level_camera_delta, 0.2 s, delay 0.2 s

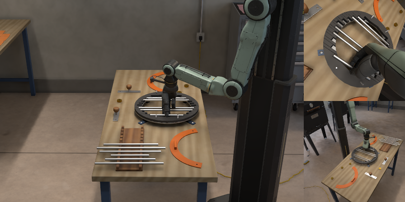R 74 1092 2001, -1 87 -50, 1 50 87, 8, tips 19 43 149, 31 70 150, 8 70 150, -14 52 68. Base. Camera 1140, 0 45 89, 100 0 0

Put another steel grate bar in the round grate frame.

R500501500500500500503t500499499i500502500m500502499r500500500 B500500500
